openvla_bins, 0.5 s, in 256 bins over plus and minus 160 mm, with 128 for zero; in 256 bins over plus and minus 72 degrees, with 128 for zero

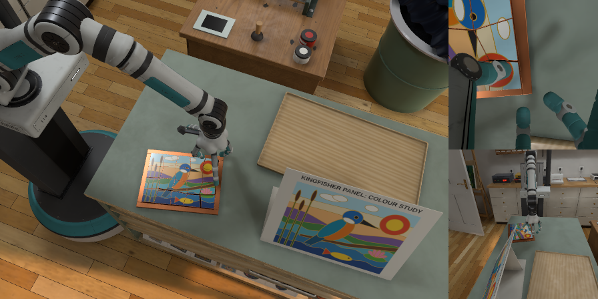R -42 8 1160, -4 43 90, 90 -37 22, 52, tips 0 -35 147, 112 -36 129, 20 27 147, -19 27 147, -112 -36 129. Base. Camera 1113, 4 -43 -90

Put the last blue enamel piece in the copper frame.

70 207 87 131 107 82 82 128 128 128 128 128 128 128 128 128 128 128 128 128 128 128 128 128 128
